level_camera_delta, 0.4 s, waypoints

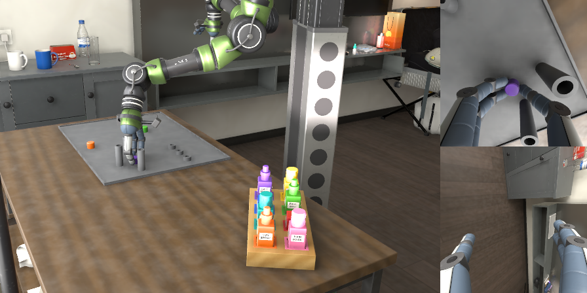R -66 349 2176, -33 77 54, -40 -63 66, 126, tips 0 -75 146, 12 74 147, -12 74 147. L -246 550 1321, 1 100 6, -16 6 -98, 17, tips 0 17 146, 12 -18 146, -12 -17 147. Base. Camera 574, 1 36 93, 100 -2 0

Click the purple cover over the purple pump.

R500500499500499500500 L500500500500499500483t500475487i500519492m500520491 B500500499
